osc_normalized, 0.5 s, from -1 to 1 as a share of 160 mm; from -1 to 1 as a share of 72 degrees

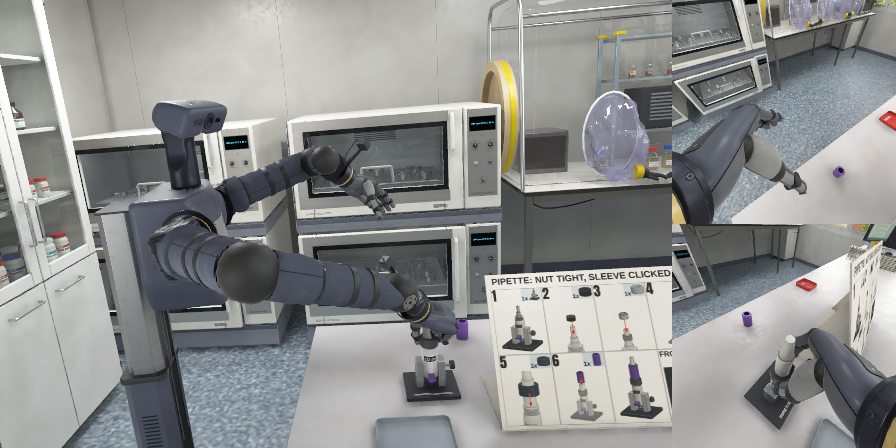R 569 -244 1028, -8 46 -88, 98 19 1, 32, tips 14 23 124, 25 70 126, 6 72 125, -10 43 56, -22 42 51. L 543 72 1244, 50 -23 -84, -42 -91 0, 96, tips 15 12 123, 21 -106 124, 4 -106 125, -13 -107 122, -28 -104 102. Base. Camera 326 -1211 1554, 6 97 -25, 99 -9 -8

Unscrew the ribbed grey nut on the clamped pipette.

[-0.009, -0.001, 0.003, -0.002, 0.004, -0.182, 0.15, 0.005, -0.127, 0.026, 0.007, 0.068, 0.009, 0.001, 0.062, 0.010, 0.000, 0.000, 0.000, 0.000, 0.000, 0.000, 0.000, 0.000, 0.000, 0.000, 0.000, 0.000, -1.00, 0.000, 0.000, 0.000, 0.000, 0.000, 0.000, 0.000, 0.000, 0.000, 0.000, 0.000, 0.000, 0.000, 0.000, 0.000, 0.000, 0.000, 0.000]
